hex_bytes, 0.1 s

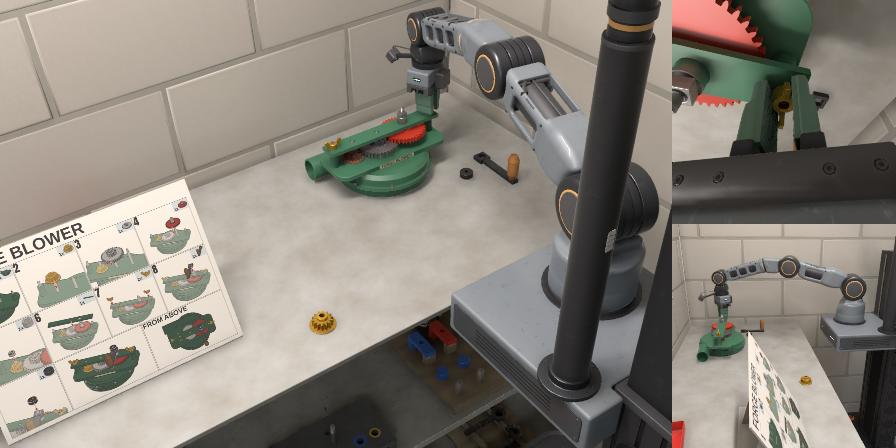R 144 882 1531, 0 100 0, 56 0 83, 16. Base. Camera 1015, -4 62 78, 100 7 0

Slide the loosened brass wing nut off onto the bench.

7FF8027F97FE800568FFF800800800
